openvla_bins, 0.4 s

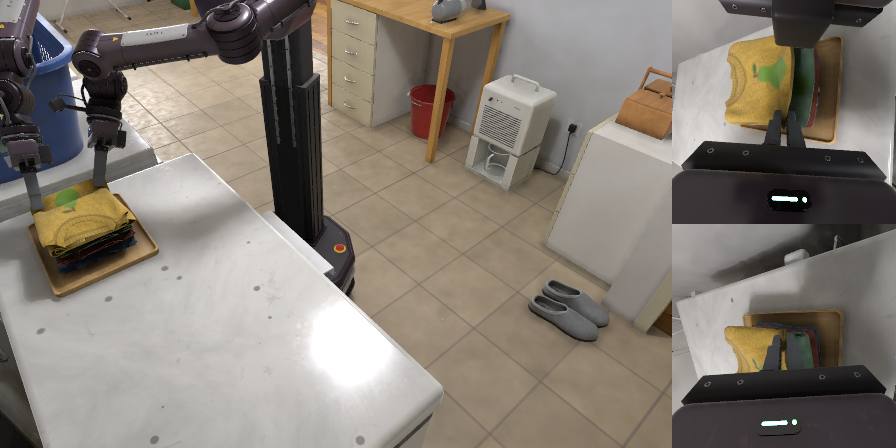R -601 -41 914, 16 98 14, -54 -3 84, 7. L -507 -92 972, -7 100 -1, -54 -3 84, 7. Base. Camera 665, 0 -75 -66

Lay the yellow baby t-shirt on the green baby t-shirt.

127 128 130 128 128 128 14 127 128 129 128 128 128 15 128 128 128
